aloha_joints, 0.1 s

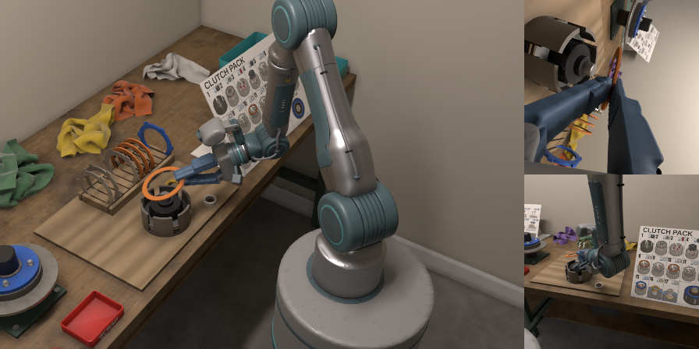R joints 18 37 134 97 72 -81, 493 99 153, 43 85 -30, 14 26 96, 3. Torso joints 167. Base. Camera -407 745 1108, 52 -55 -65, -69 -72 5
[0.306, 0.649, 2.346, 1.687, 1.251, -1.419, 0.03, 0.167, 0.000, 0.000, 0.000]

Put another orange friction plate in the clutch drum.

[0.307, 0.711, 2.338, 1.704, 1.260, -1.476, 0.00, 0.167, 0.000, 0.000, 0.000]
